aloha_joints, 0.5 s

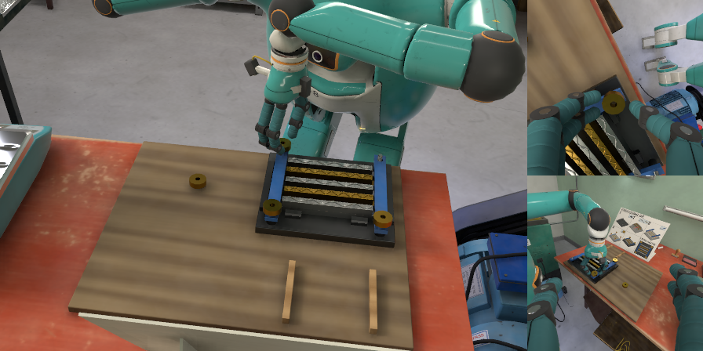R joints 21 66 95 144 -45 86 -88, 247 -266 317, 63 71 -32, 78 -58 23, 126, tips 0 -75 146, 12 74 147, -12 74 147. L joints 124 41 -74 116 -80 89 -93, 373 -17 72, -1 0 -100, -96 27 0, 34, tips 0 26 145, 12 -25 146, -12 -26 147. Torso joints 349. Base. Camera 1238 272 725, -73 -27 -63, -38 93 3
[2.165, 0.715, -1.286, 2.025, -1.396, 1.560, -1.622, 0.27, 0.000, 0.026, 0.145, 0.012, -0.025, 0.146, -0.012, -0.026, 0.147, 0.368, 1.149, 1.652, 2.508, -0.783, 1.496, -1.537, 1.00, 0.000, -0.075, 0.146, 0.012, 0.074, 0.147, -0.012, 0.074, 0.147, 0.349, 0.000, 0.000, 0.000]

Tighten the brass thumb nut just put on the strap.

[2.217, 0.724, -1.348, 2.019, -1.367, 1.503, -0.532, 0.28, 0.000, 0.026, 0.145, 0.012, -0.025, 0.146, -0.012, -0.027, 0.147, 0.368, 1.147, 1.651, 2.509, -0.783, 1.496, -1.538, 1.00, 0.000, -0.075, 0.146, 0.012, 0.074, 0.147, -0.012, 0.074, 0.147, 0.350, 0.000, 0.000, 0.000]
